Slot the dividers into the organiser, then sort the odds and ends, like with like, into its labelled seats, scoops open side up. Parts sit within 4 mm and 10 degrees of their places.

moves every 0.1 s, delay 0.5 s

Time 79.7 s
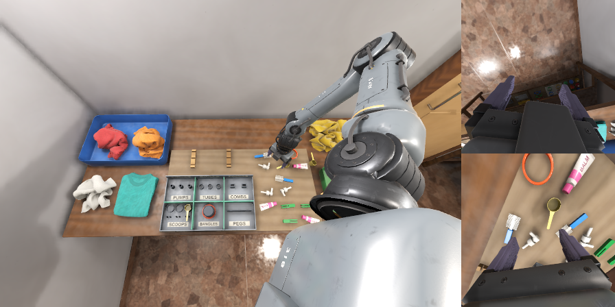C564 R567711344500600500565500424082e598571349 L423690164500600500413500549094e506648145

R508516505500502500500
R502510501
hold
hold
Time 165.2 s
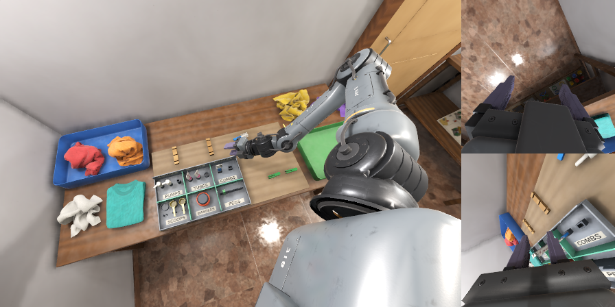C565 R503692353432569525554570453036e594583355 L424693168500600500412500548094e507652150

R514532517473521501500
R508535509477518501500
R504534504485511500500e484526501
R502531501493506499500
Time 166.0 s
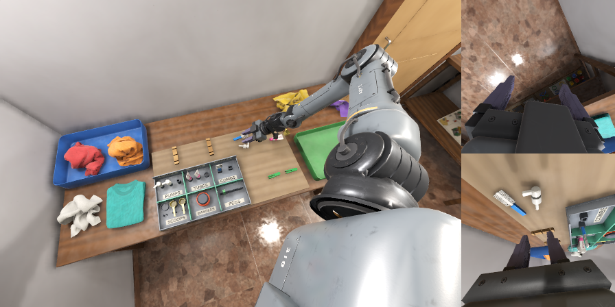C565 R521711374434575504498504400036e591589355 L424693168500600500412500548094e507652150

hold
hold
R501507500
R501514499500501500500
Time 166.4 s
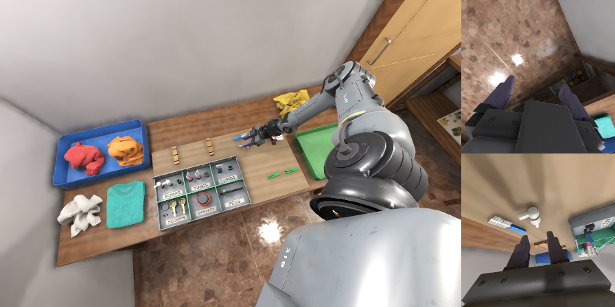C565 R521721374434575504494500400036e587597354 L424694168500600500412500548094e508652150

R500517498
R500516500
R500512500
R500508500
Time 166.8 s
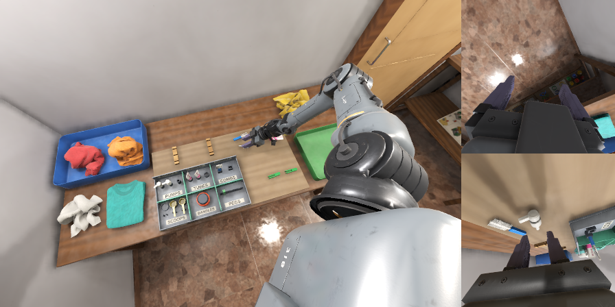C565 R521722375434575504494500400036e587598354 L424694168500600500412500548094e508652150

hold
hold
R500500500500500500480
hold
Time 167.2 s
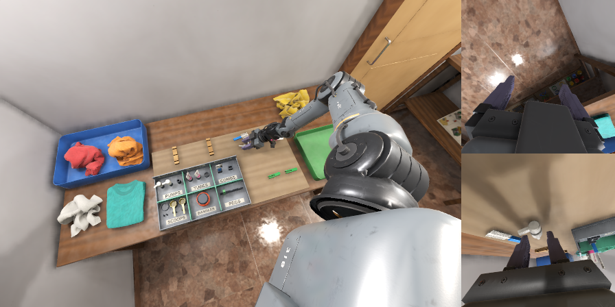C565 R521729374434575504493500400036e584605352 L424694168500600500412500548094e508652150

R500500500
hold
hold
hold
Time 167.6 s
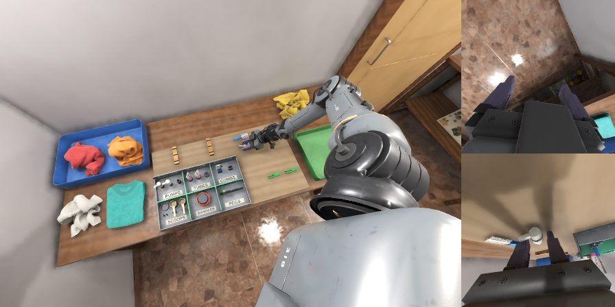C565 R521730374434575504493500400036e584606352 L424694169500600500412500548094e508652150

hold
R500500500500500500492
hold
hold
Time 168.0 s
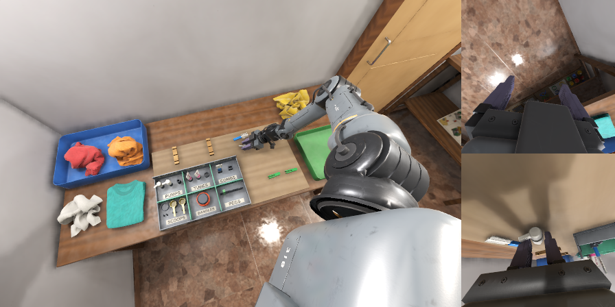C565 R521730374434575504493500400022e584606352 L424694168500600500412500548094e508652150

R500489500
R500476500
R499463501503498499500
R495455498506496499500
R484454490514492497500
R471458482523486494500
R459469475528483491500
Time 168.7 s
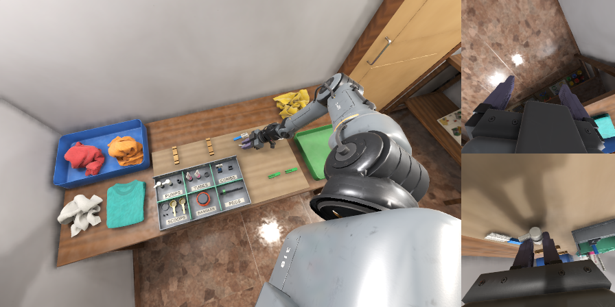C565 R521725374435576504493500400022e586601353 L424694168500600500412500548094e508652150

R453480472530481489500
R451488469531480487500
R450492469531480485500
R450495469530481483500e459534503
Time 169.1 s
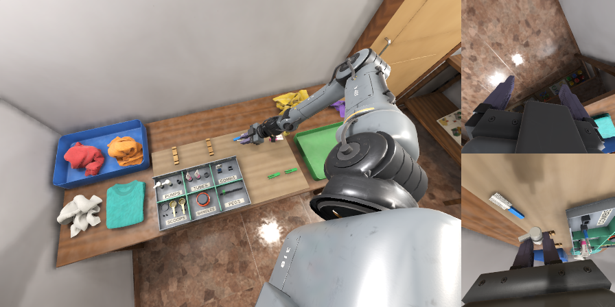C565 R514706370438577513506522403022e592585355 L424694169500600500412500548094e507652150

R450497470529481482500e449535501
R450499470527481480500
R451500469526482478500
R451501469525482477500
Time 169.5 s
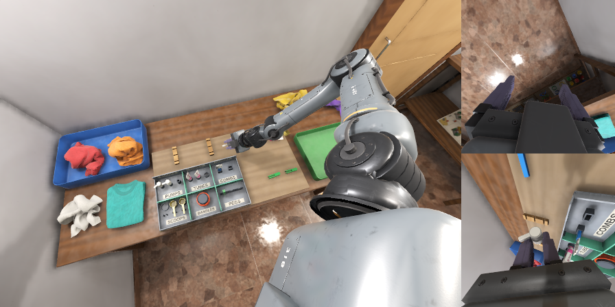C565 R493699357446578532541557429022e585592356 L424694169500600500413500548094e508652150

R451502469524482475500
R451503469523483474500
R452506468522484473500
R454511468519486474500
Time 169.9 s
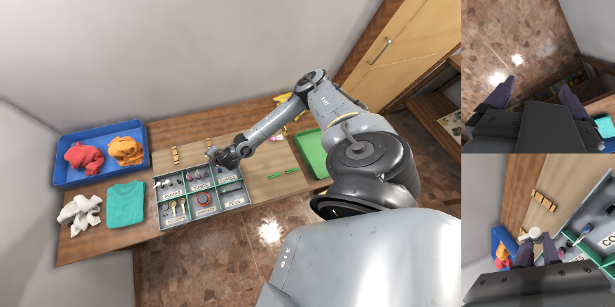C565 R471698343457575550574561472022e560608355 L424693169499600500413500548094e507652150

R457516471515488476500
R471525479510492484500
R485532489505496492500
R495529497502498497500
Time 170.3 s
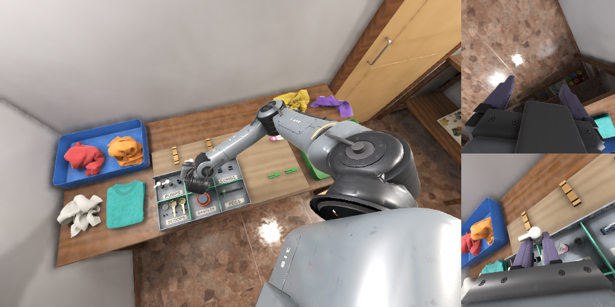C565 R449700330471569566595529512022e532625337 L424693168499600500412500548094e507652150

R499522500
R500512501
hold
hold
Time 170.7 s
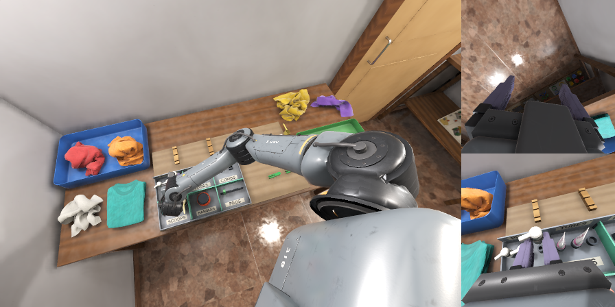C565 R436710320479563575596500527022e511629317 L424693168499600500412500548094e508652150

hold
hold
R500501499500500499500
R500504499
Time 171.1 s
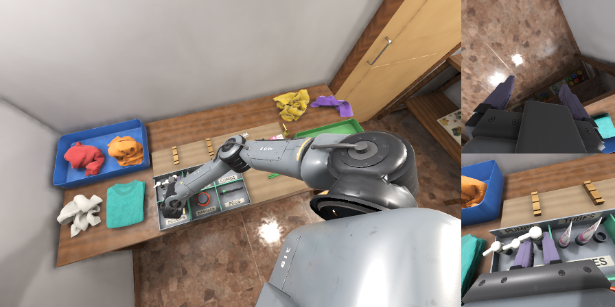C565 R435716320479563575596500528022e509629314 L424693168500600500412500548094e507652150

R500507500
R500505500
hold
hold
R500505500
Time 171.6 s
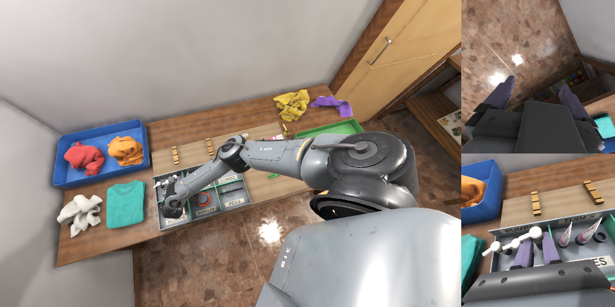C565 R435717320479563575596499528022e508629313 L424693169500600500412500548094e507652150

R500510500
R500511500
R500510500
R500508500
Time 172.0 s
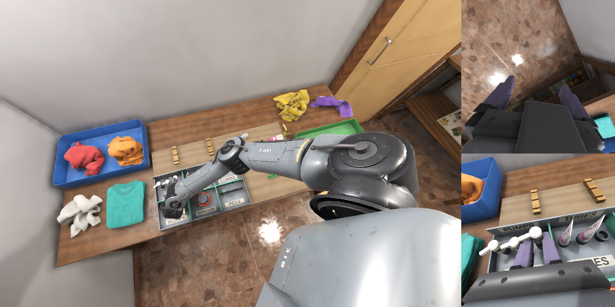C565 R435718320479563575596499528022e508629312 L424693168500600500412500548094e507652150

R500506500500500500510
R500503500500500500507
hold
hold
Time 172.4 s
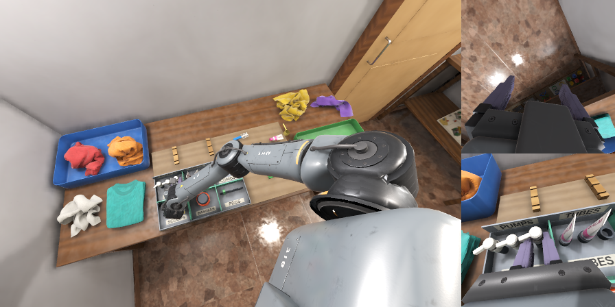C565 R435723320479563575596499528022e507630309 L424693169500600500412500548094e507652150

hold
hold
hold
hold
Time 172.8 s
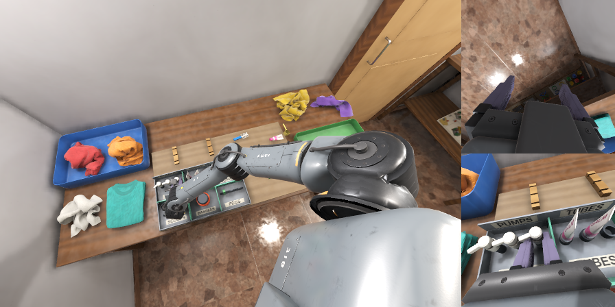C565 R435724320479563575596499528029e506630308 L424693168500600500412500548094e507652150

R503494490
R506486480
R506473480
R504459487
R501447495
R500444500
R499451503
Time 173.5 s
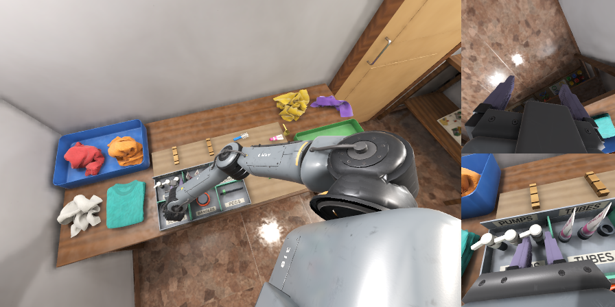C565 R436721316479563574596499528029e508630309 L424693168500600500412500548094e507652150

R499463503
R500480501
hold
hold
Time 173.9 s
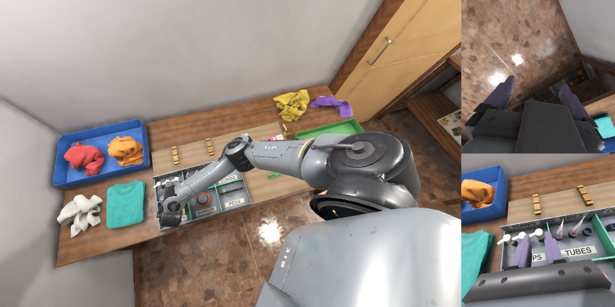C565 R437700312479564574596499528029e515632317 L424693169500600500412500548094e507652150

hold
B499499500
B497492500
B493478500
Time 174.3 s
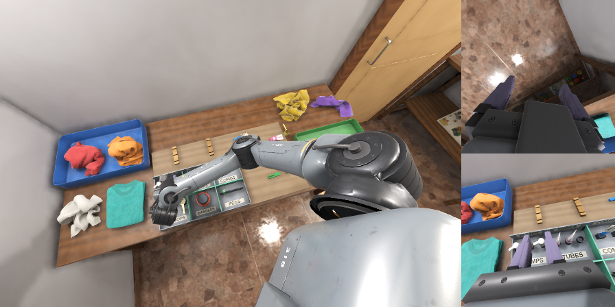C565 R437690313479564574596499528029e519634318 L424693168500600500412500548094e507652150

R502500503 B488463500
B484453500
B483450500
B484453501
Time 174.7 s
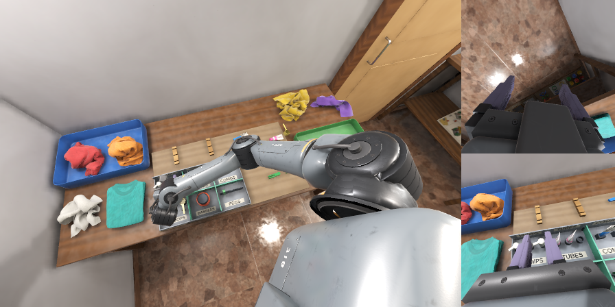C565 R438690313479563574596499528029e519633319 L424693169499600500412500548094e508652151

B487461501
B491475500
B497490500
hold
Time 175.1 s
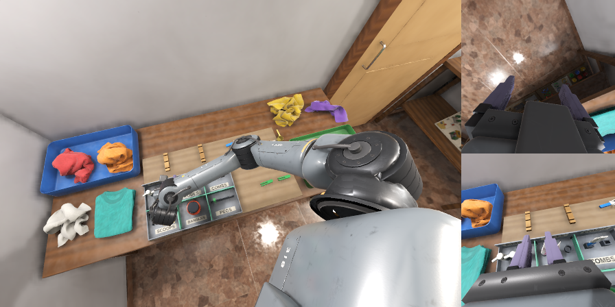C565 R439685312480563575596499526029e519629315 L424689167500600500413500549094e507647147

hold
hold
hold
hold
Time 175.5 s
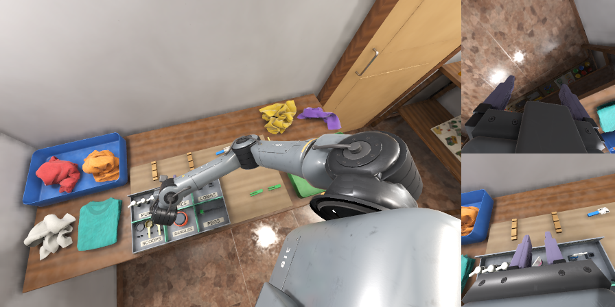C565 R437687308480563575596499527029e518631312 L424691163500600500413500549094e506649144

hold
hold
R505499506498501503500
R511499512494502507500
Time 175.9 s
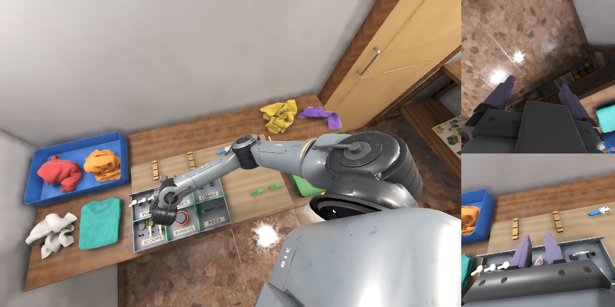C564 R433688310480563575596499527029e514632314 L418692166500600500413500549094e501650146

R518505520487505514500
R524512526480509521500
R530517533475511523500
R534519536472512523500
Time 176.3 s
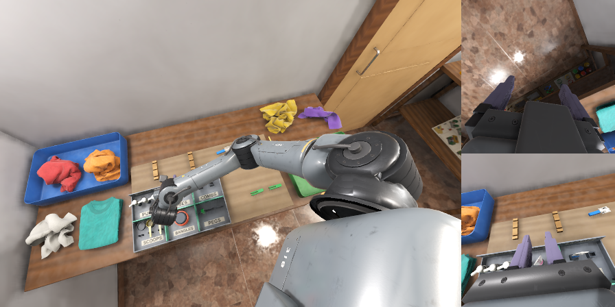C564 R434688311479564574597501526029e515632316 L418692166500600500413500549094e501650146

R535520537470514522500
R535520537468515520500
R535520536467515517500
R535519537467515515500
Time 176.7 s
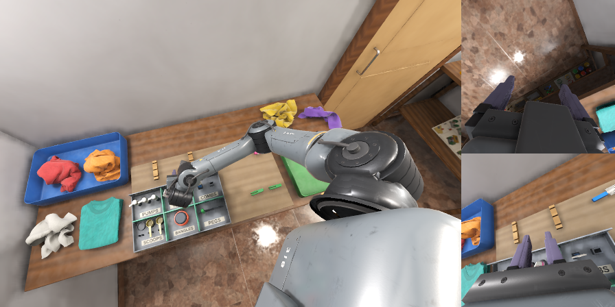C564 R444693322468575558594533509029e534626333 L418692166500600500413500549094e501650146

R536520538466516512500
R536520537465516509500
R535520535465515507500
R532519532465514505500
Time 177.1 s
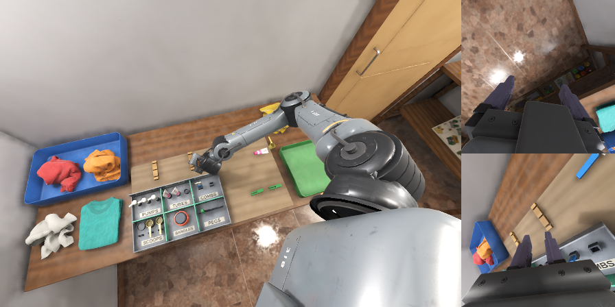C564 R460701338453583529577555468029e560613346 L418692166500600500413500549094e501650146

R527517526467513502500
R522516520471511500500
R513516511481507499500
R506515505491503499500
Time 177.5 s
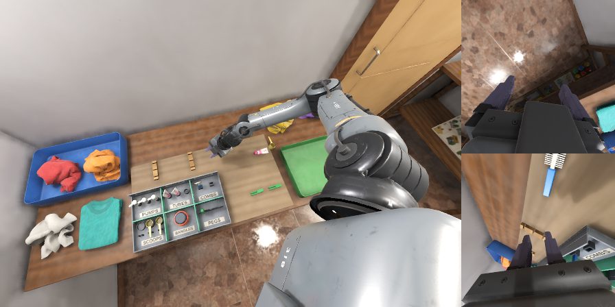C564 R475710354444583498556537426029e574606348 L418692166500600500413500549094e501650146

R502509501497501500500
hold
R500500500
hold
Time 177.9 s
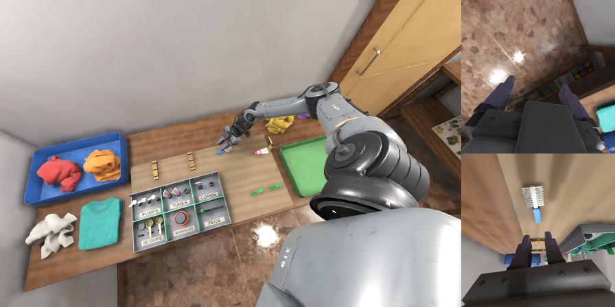C564 R485718363440576475542503409029e570611346 L418692166500600500413500549094e501650146

R499501499
R500507499
R500514498500501499500
R500517498
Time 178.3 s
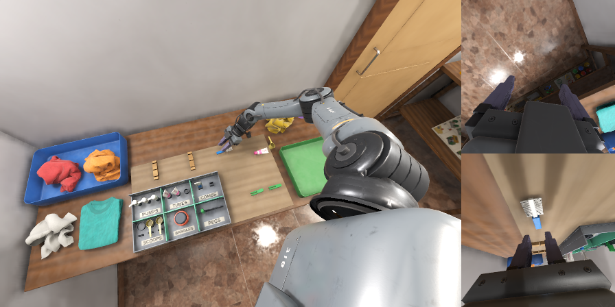C564 R486720364440575473541500409029e569613346 L418692166500600500413500549094e501650146

R500516499500500500500
R500512501
R500508500
hold
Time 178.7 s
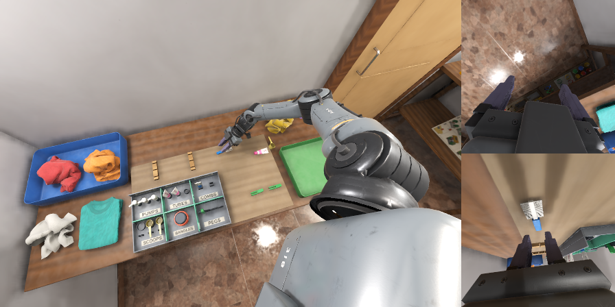C564 R486723363440576473541500409029e567615345 L418692166500600500413500549094e501650146

R500501500
R501500501500500500480
hold
hold
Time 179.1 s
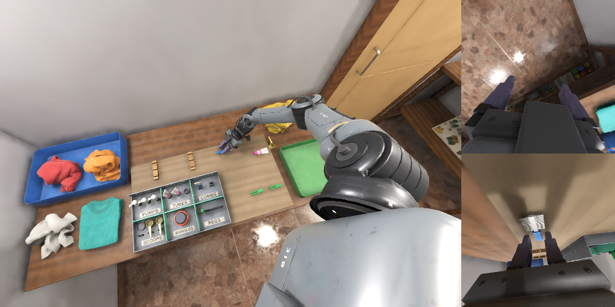C564 R486728363440575473541500409029e563618343 L418692166500600500413500549094e501650146

hold
hold
hold
R500500500500500500494
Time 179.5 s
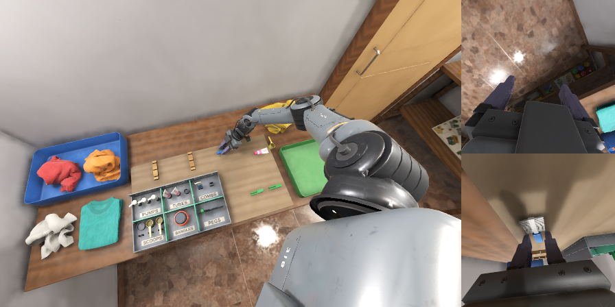C564 R486729363440575473541500409024e563618343 L418692166500600500413500549094e501650146

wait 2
R500490500
R500478500501500500500
R500471500504499500500
R499469498508497501500e523474511
R497471491517493501500e524470511
R495473483526489500500
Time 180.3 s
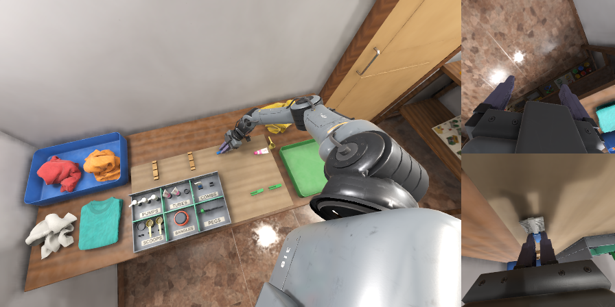C564 R486728363440575473541500409014e564617343 L418692166500600500413500549094e501650146

R493479474531486498500
R492485468533485496500
R491490466533485494500
R491494466533484492500
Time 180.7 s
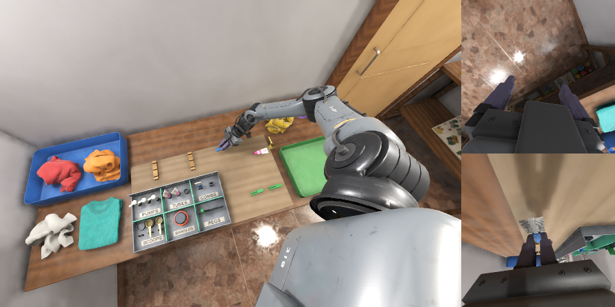C564 R486716362441578479544510411014e575606348 L418692166500600500413500549094e501650146

R491496466532484489500
R492497466532485487500
R492498466530485485500
R493499467529486483500
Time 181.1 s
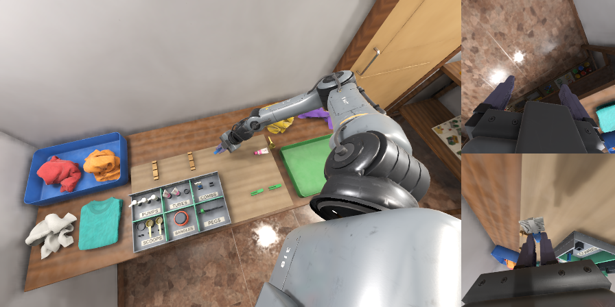C564 R483707351446584506562545436014e579601349 L418692166500600500413500549094e501650146

R493500468527487482500
R494501469524488481500
R494502473524489479500
R495504475524489477500
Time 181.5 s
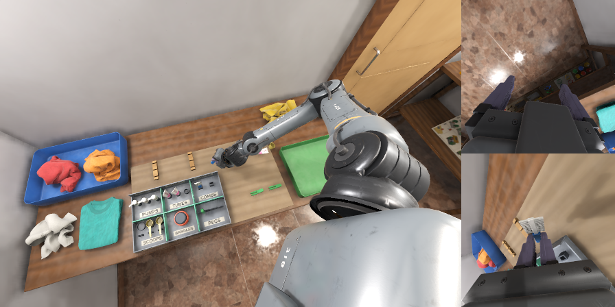C564 R479705335456583535582553478014e571612345 L418692166500600500413500549094e501650146

R496510478518492481500
R498518485511496488500
R500522494505498494500
R500521499
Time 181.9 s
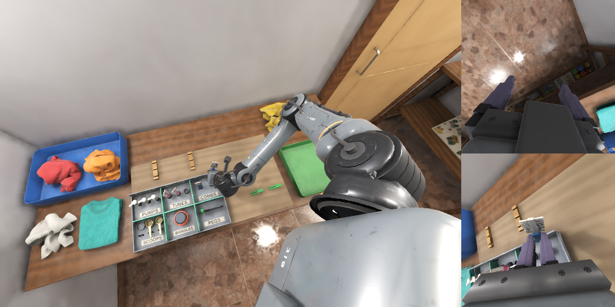C564 R476705321469575558595529513014e544619342 L418692166500600500413500549094e501650146

R500514500
R500506500500500500500
R500501500
hold
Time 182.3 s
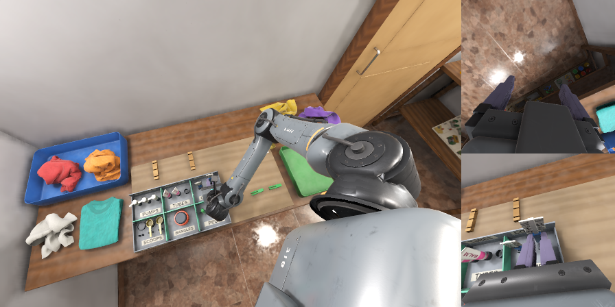C564 R474711313480566573597501526014e532627332 L418692166500600500413500549094e502650146

hold
hold
hold
R500503500
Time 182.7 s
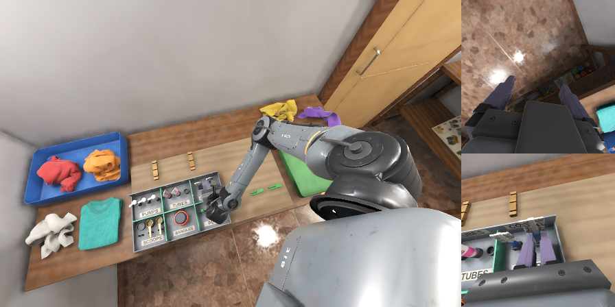C564 R474716313480566573596500527014e532629330 L418692166500600500413500549094e501650146

R500506500
R500505500
R500502499
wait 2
R500501500
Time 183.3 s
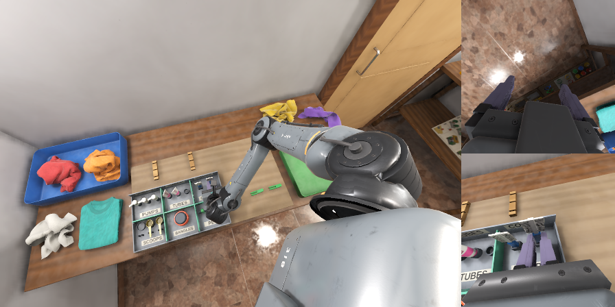C564 R474717313480566573596500526014e532629330 L418692166500600500413500549094e501650146

R500506500
R500511500
R500510500
R500507500500500500510
hold
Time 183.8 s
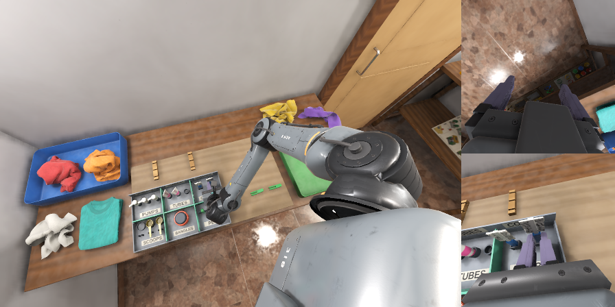C564 R474718313480566573596500526014e531629329 L418692166500600500413500549094e501650146

R500501500
hold
hold
hold
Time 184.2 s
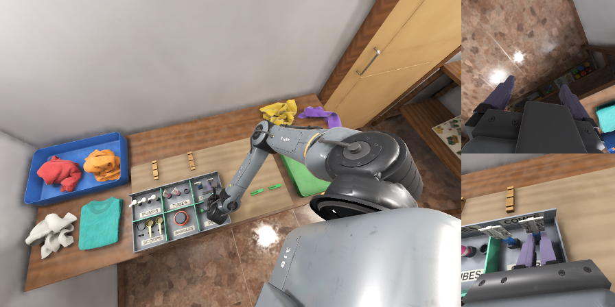C564 R474722313480565573596500526014e531631327 L418692166500600500413500549094e501650146

hold
hold
hold
hold
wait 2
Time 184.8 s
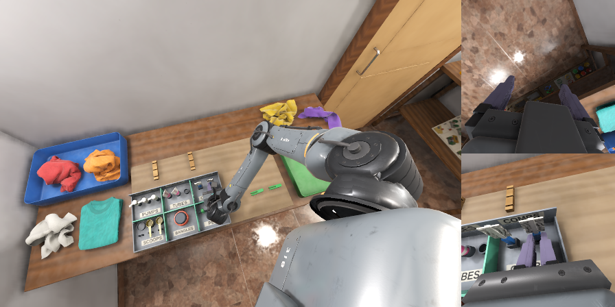C564 R474722313480566573596500526022e531631327 L418692166500600500413500549094e501650146

hold
hold
hold
R501499499
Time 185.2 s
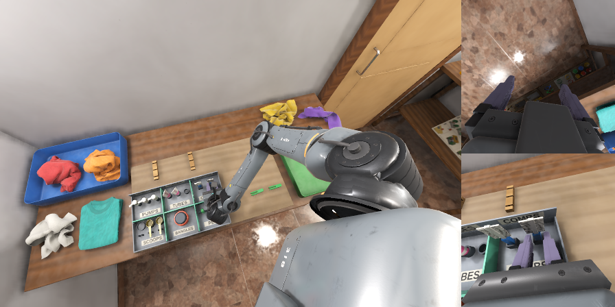C564 R474722313480566573596500526024e531631327 L418692166500600500413500549094e501650146

R503493492
R506486486
R515482489497502503500
R525482500494504508518
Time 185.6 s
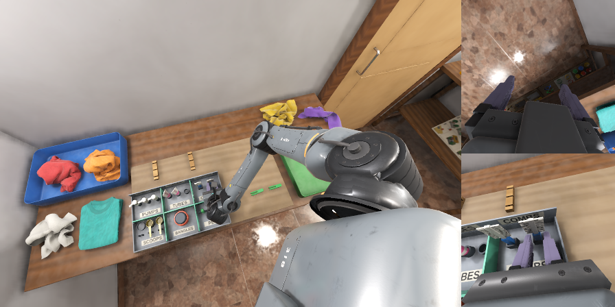C564 R474722313480566573596500526024e531631327 L418692166500600500413500549094e501650146

R535489518488508515500
R539496531481512522500
R542499537476515525500
R541500537474517524500e554463531
